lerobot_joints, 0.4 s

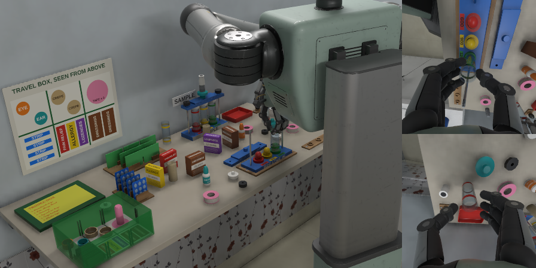R joints 88 20 -113 48 -58 17 0, 722 -205 1002, 14 16 -98, -57 82 6, 43, tips 0 -31 145, 23 29 147, 0 30 147, -23 29 147. L joints 96 -2 -113 91 -65 9 22, 442 -78 1018, -7 -3 -100, 94 33 -8, 27, tips 0 21 145, 23 -14 145, 0 -23 147, -23 -15 145. Torso joints 899. Base. Camera -948 741 1759, 84 -33 -42, -39 -92 -6
{"right_j1.pos": 87.8, "right_j2.pos": 20.0, "right_j3.pos": -112.9, "right_j4.pos": 48.4, "right_j5.pos": -57.8, "right_j6.pos": 17.2, "right_j7.pos": 0.2, "right_grip.pos": 34, "right_thumb_x.pos": 0.0, "right_thumb_y.pos": -30.8, "right_thumb_z.pos": 145.0, "right_index_x.pos": 23.0, "right_index_y.pos": 29.2, "right_index_z.pos": 146.7, "right_middle_x.pos": 0.0, "right_middle_y.pos": 29.6, "right_middle_z.pos": 146.8, "right_ring_x.pos": -23.0, "right_ring_y.pos": 29.2, "right_ring_z.pos": 146.7, "left_j1.pos": 95.7, "left_j2.pos": -2.0, "left_j3.pos": -112.7, "left_j4.pos": 90.7, "left_j5.pos": -64.8, "left_j6.pos": 9.0, "left_j7.pos": 22.3, "left_grip.pos": 21, "left_thumb_x.pos": 0.0, "left_thumb_y.pos": 21.1, "left_thumb_z.pos": 145.2, "left_index_x.pos": 23.0, "left_index_y.pos": -14.2, "left_index_z.pos": 145.2, "left_middle_x.pos": 0.0, "left_middle_y.pos": -23.2, "left_middle_z.pos": 146.8, "left_ring_x.pos": -23.0, "left_ring_y.pos": -14.7, "left_ring_z.pos": 145.0, "t1.pos": 898.9, "forward.pos": 0.0, "left.pos": 0.0, "turn_left.pos": 0.0}

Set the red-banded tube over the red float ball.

{"right_j1.pos": 87.0, "right_j2.pos": 19.8, "right_j3.pos": -113.0, "right_j4.pos": 47.7, "right_j5.pos": -57.1, "right_j6.pos": 17.1, "right_j7.pos": -0.1, "right_grip.pos": 33, "right_thumb_x.pos": 0.0, "right_thumb_y.pos": -28.9, "right_thumb_z.pos": 145.0, "right_index_x.pos": 23.0, "right_index_y.pos": 27.3, "right_index_z.pos": 146.7, "right_middle_x.pos": 0.0, "right_middle_y.pos": 27.7, "right_middle_z.pos": 146.8, "right_ring_x.pos": -23.0, "right_ring_y.pos": 27.3, "right_ring_z.pos": 146.7, "left_j1.pos": 95.6, "left_j2.pos": -2.1, "left_j3.pos": -112.8, "left_j4.pos": 90.7, "left_j5.pos": -64.8, "left_j6.pos": 9.0, "left_j7.pos": 22.2, "left_grip.pos": 9, "left_thumb_x.pos": 0.0, "left_thumb_y.pos": 15.4, "left_thumb_z.pos": 143.6, "left_index_x.pos": 23.0, "left_index_y.pos": -14.1, "left_index_z.pos": 145.3, "left_middle_x.pos": 0.0, "left_middle_y.pos": -14.0, "left_middle_z.pos": 144.0, "left_ring_x.pos": -23.0, "left_ring_y.pos": -14.6, "left_ring_z.pos": 145.1, "t1.pos": 898.8, "forward.pos": 0.1, "left.pos": 0.0, "turn_left.pos": 0.0}
